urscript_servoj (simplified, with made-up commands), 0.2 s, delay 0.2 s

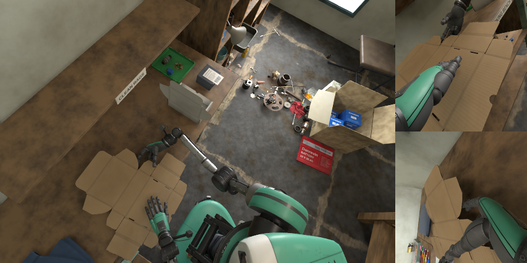R joints 40 5 14 53 65 -84 26, 594 -119 886, -23 97 -4, 82 17 -54, 96, tips 15 -12 123, 24 106 124, 6 106 125, -10 40 67, -22 39 60. L joints -10 18 -26 125 9 -53 -1, 381 40 797, 19 -12 -98, -82 52 -22, 28, tips 55 -104 75, 26 -140 101, 4 -153 102, -17 -145 98, -39 -120 88. Torso joints 278. Base. Camera 352 21 1965, 10 -38 -92, -83 -54 13
right: servoj([0.7042, 0.0820, 0.2427, 0.9284, 1.1284, -1.4727, 0.4622])
right: rq_move(0)
right: set_thumb([0.015, -0.012, 0.123])
right: set_index([0.024, 0.106, 0.124])
right: set_middle([0.006, 0.106, 0.125])
right: set_ring([-0.010, 0.040, 0.067])
right: set_little([-0.022, 0.039, 0.060])
left: servoj([-0.1789, 0.3123, -0.4512, 2.1786, 0.1611, -0.9247, -0.0131])
left: rq_move(181)
left: set_thumb([0.055, -0.104, 0.075])
left: set_index([0.026, -0.140, 0.101])
left: set_middle([0.004, -0.153, 0.102])
left: set_ring([-0.017, -0.145, 0.098])
left: set_little([-0.039, -0.120, 0.088])
set_torso([0.278])
set_base([0.000, 0.000, 0.0000])

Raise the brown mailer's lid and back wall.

right: servoj([0.7082, 0.0829, 0.2428, 0.9211, 1.1290, -1.4719, 0.4594])
right: set_index([0.024, 0.105, 0.124])
left: servoj([-0.1265, 0.2939, -0.4635, 2.0164, 0.1832, -0.8125, -0.0358])
left: rq_move(179)
left: set_thumb([0.056, -0.104, 0.075])
left: set_index([0.027, -0.143, 0.097])
left: set_little([-0.040, -0.123, 0.085])
set_base([0.000, 0.000, 0.0002])
